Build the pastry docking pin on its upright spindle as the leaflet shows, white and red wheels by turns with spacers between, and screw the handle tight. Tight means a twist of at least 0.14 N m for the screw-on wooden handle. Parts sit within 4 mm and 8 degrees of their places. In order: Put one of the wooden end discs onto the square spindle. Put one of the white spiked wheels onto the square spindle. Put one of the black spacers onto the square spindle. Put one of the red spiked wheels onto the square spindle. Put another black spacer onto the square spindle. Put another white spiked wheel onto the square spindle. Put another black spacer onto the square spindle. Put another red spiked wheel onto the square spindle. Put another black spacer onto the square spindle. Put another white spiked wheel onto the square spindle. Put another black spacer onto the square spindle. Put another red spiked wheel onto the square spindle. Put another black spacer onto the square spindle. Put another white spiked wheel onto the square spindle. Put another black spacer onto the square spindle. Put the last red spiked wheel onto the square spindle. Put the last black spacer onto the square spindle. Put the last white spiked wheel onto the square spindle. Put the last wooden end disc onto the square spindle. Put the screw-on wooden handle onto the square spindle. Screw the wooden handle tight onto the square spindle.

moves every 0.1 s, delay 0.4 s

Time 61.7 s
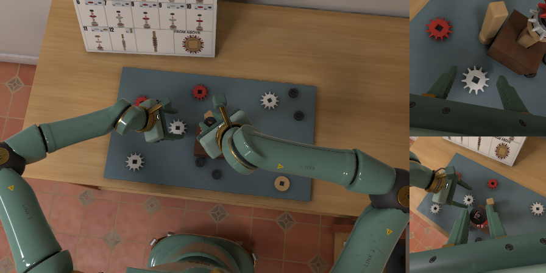C576 R495713308466582546580500560029e584674264 L472765321555582514524500403070e386690278

R500503499
hold
hold
R500507499 L500507500
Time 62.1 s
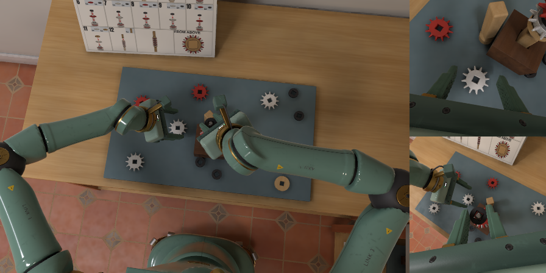C576 R495716308466582546580500560029e584675265 L472765321555582514524500403070e386690278

R500516500 L501514499
R500526500 L501516499
R500533500 L500513500
R500532499 L500508499
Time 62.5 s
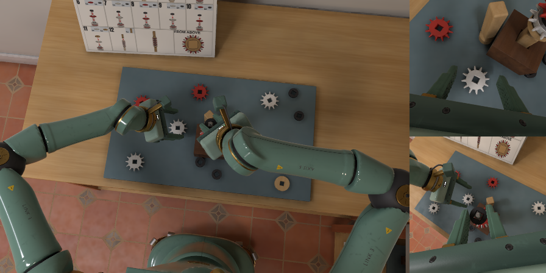C576 R495716308466582546580500561029e584676265 L472766321555582514524500403070e386690278

R500526499 L500502499500500500460
R500519499 L500499499500500500460
R500513499 L500499500500500500460
hold
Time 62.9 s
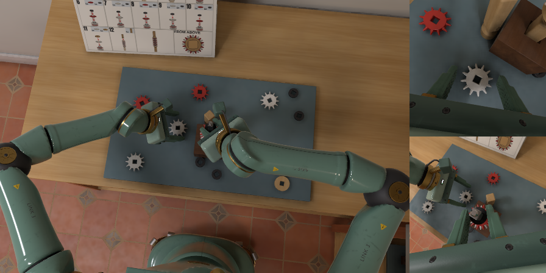C576 R495729308466582545580500560029e584682265 L472772321555582514524500403070e388694279

R500501499500500500514
L500499499500500500460
L500499499500500500490
L500499499500500500490
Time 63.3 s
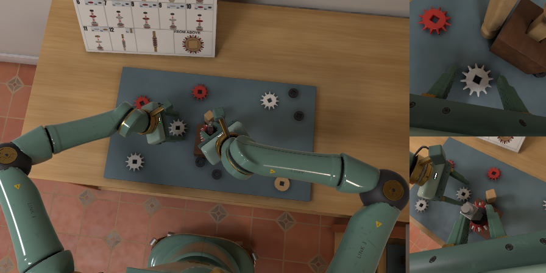C576 R495736308466582546580500560029e584688266 L472772321555582514524500403059e388694279

L500500500500500500490
hold
hold
L500499499
hold
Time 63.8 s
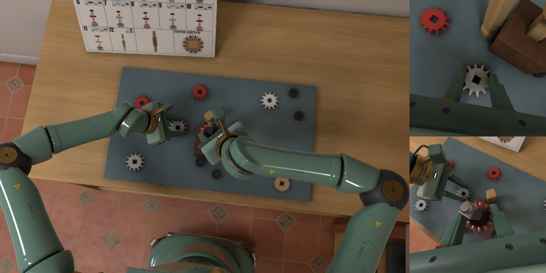C576 R495736308466582546580500560043e584688266 L472772321555582513524500403039e388694279

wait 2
R506495492 L500490500
R513490487e515491491 L500478500501501500500
R527491490e523492484 L501463499
R538498498500501500500e532499477 L501453498500502500500
R542509512 L503448498
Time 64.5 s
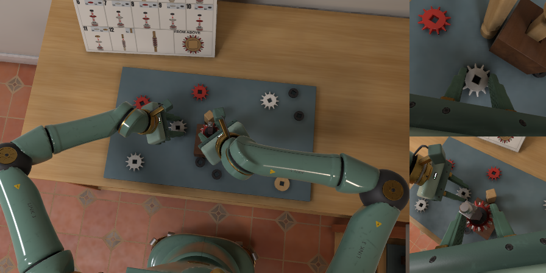C576 R495736308466582546580500560043e584688266 L472772321555582513524500403039e388694279

R541518524 L506447497499502500500
R539521531500501500500 L509448495
R539521531500501500500 L512449494500502500500e504472498
R540521530 L515449492500502500500
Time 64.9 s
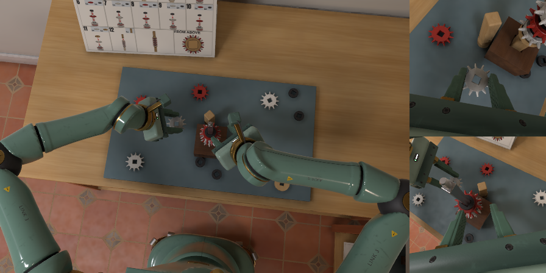C576 R506733305466582546580500560043e594686259 L472758321556582514523501403039e385686277

R540521530500501499500 L516449491
R539521531 L517450491500502500500
R539521531500501500500 L518452491
R539521530 L523460489500502500500
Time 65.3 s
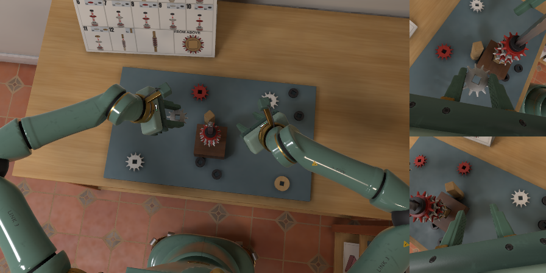C576 R522742317466582546581500559043e602691253 L476736320556582512520500402039e385675276

R539521530500502500500 L527471486
R539521530 L529485485
R536520528 L527497486500501500500
R524521519 L518506490
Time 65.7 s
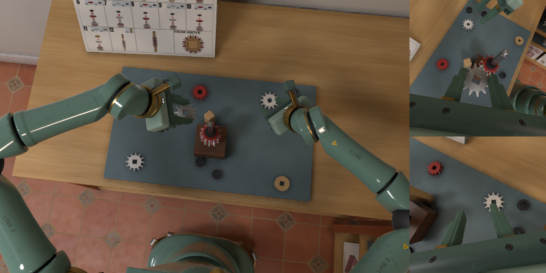C576 R539751331466582546581500558043e604696251 L484714316556582511518500402039e389665275

R512519510501501499500 L509511495
R504511504 L502512497
L500510498e500502501
L500505499
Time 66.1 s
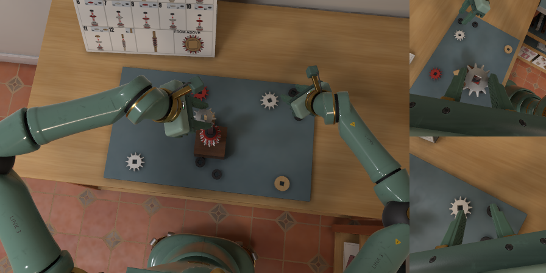C576 R556761345467582546582501557043e600702253 L496707310556582510517500401039e398659278

hold
hold
hold
L499500499
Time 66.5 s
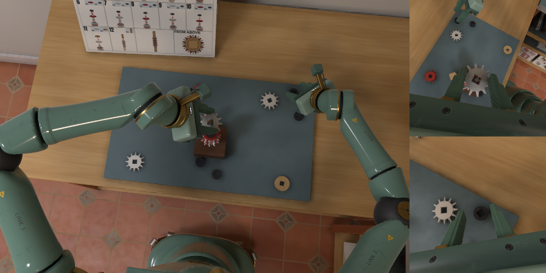C576 R559766347468582547583500557043e598705254 L498711309556582510516500401039e399661279

L499502499
L499504500
L499504500
L499504499
L500505499
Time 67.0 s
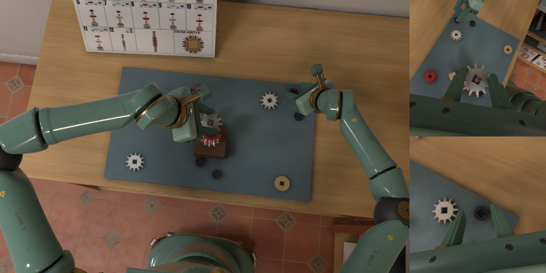C576 R559766347468582547583500556043e598705254 L498712309556582510516500401039e399661279

L500505500
hold
hold
L500499499
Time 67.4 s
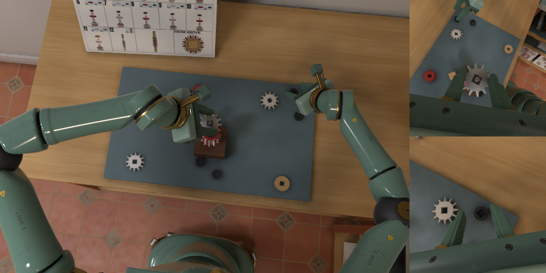C576 R559766347468582547583500556043e598705254 L498714309556582510516500401039e399662279

hold
R500501500 L500500499
R499507502 L500506499
R499513504 L500514499
R500515504 L500524500
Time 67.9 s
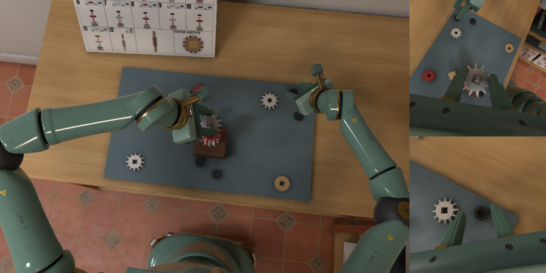C576 R559766347468582547583500556043e598705254 L498715309556582510516500401039e399662279

R500514502 L500530499
R500508500500500500500 L499528499
R500502499500500500460 L499523499
R500499499500500500460 L499516499
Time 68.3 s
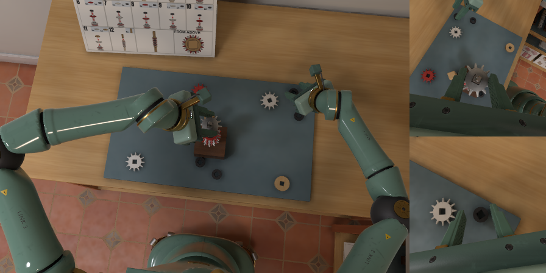C576 R559769348468582547583500556043e596706255 L498718309556582510516500401039e399664280

R500499499500500500460 L500511499
R500500499500500500490
R500499500500500500490 L500501500500500500531
R500499500500500500490
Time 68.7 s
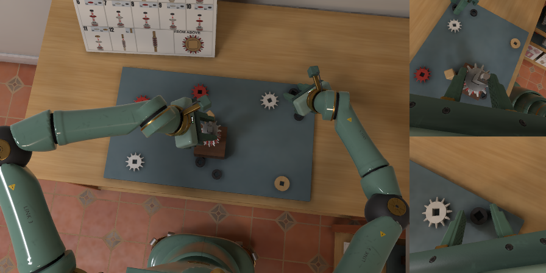C576 R559773349468582547583500556043e595709256 L498730309556582510516500401039e400669282

hold
hold
hold
hold
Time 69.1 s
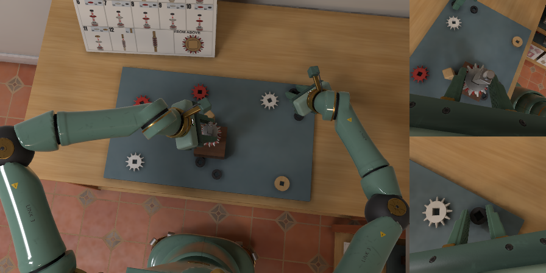C576 R559773349468582547583500556029e595709256 L498733309556582509516500401043e400671282

R498490499 L492495498e493494496
R495479497500499500500 L482491498
R486469491500497500500 L471491504
R477463485500495500500 L464497513500499500500
R470462482500493500500 L466509523
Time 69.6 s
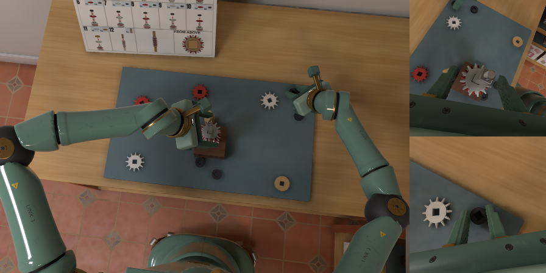C576 R559773349468582547583500556029e595709256 L498733309556582509516500401070e400671282

R466464480500492500500e507478497 L472521531499499500500
R466465479499492501500 L478527536499498500500
R465464479499492501500 L484528538500498500500
R465463478500493500500 L493529538
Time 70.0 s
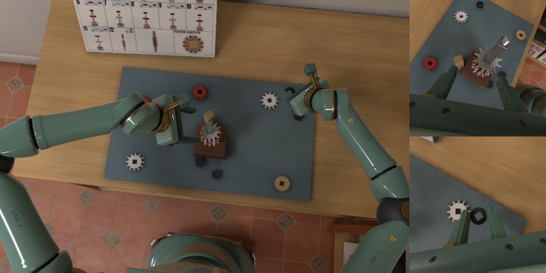C576 R552759345465582546580499561029e599702254 L485731313557582510517500401070e390670278

R465463478500493500500 L504530538501498500500
R466464479499492500500 L515530536
R465464479499492500500 L524529534501498500500
R465463479500492501500 L528527532501498500500
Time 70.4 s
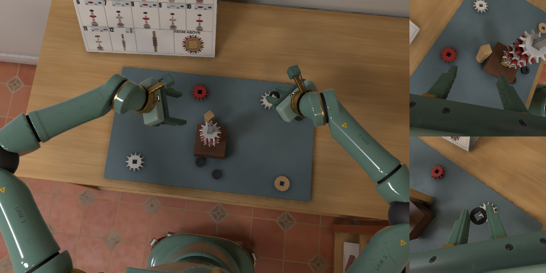C576 R537744335460582542572500569029e601694254 L476743328556582510519499402070e388679279

R465463478500492501500 L528526528501498500500
R465463478500492500500 L520524518
R465464478500493500500 L510520509
R464466478499493500500 L504510504
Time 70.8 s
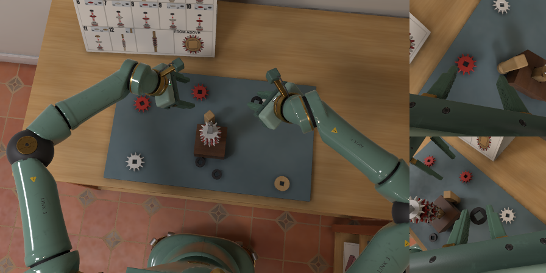C576 R523729326456582537564500577029e599686255 L482756343556582511521499402070e401690285

R466471478499493500500 L502503501501499500500
R469483480500493500500
R472495483500495501500
R482505489500497501500
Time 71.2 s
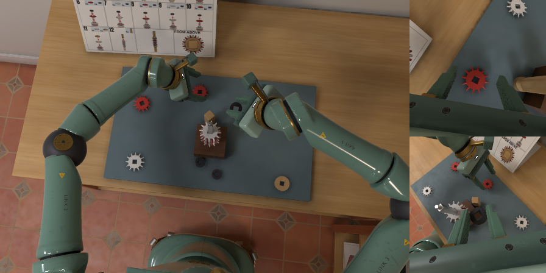C576 R508713316453582532556500583029e595678258 L488765350556582512522499402070e416699288

R491511494
R498512497
R500510499
R500505500
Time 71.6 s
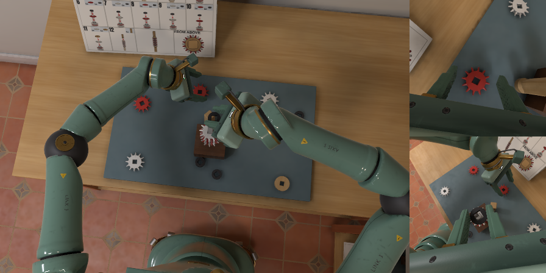C576 R496708308450582527548500588029e588673262 L489766351556582513522500403070e417700288

hold
R500500499
L500499499
hold
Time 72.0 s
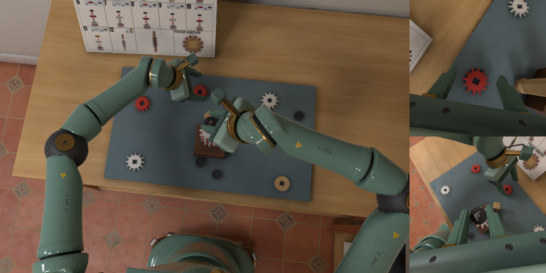C576 R495712307449582527548500588029e588675262 L489766351556582513522500403070e417699288

hold
R500500499
R500503499
R500505499500499500500
R500505499
R500504499
R500504499
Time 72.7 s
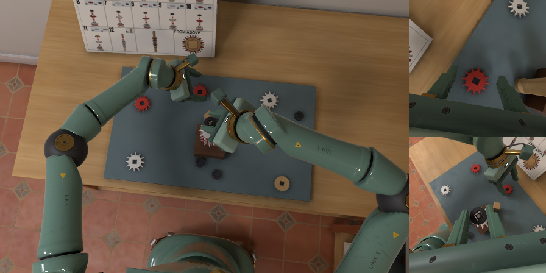C576 R495713307449582527548500588029e588676262 L489766351556582513522500403070e416699288

R500503499
hold
R500500500
hold
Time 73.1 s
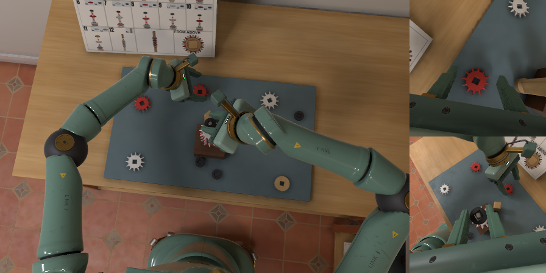C576 R495715307449582527547500588029e588677262 L489766351556582513522500403070e416699288

hold
R500510499 L500501500500497500500
R500521499e502508500 L500503500500493500500
R500529500 L499504499500491500500
R500532499 L499504499500490500500
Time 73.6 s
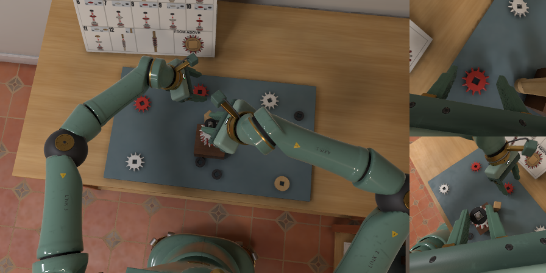C576 R495716307449582527547500588029e588678263 L489766351556582513522500403070e416699288

R500526499 L499505499500489500500
R500516499 L499506499500490500500
R500507499 L499509499500493500500
L499511500500495500500
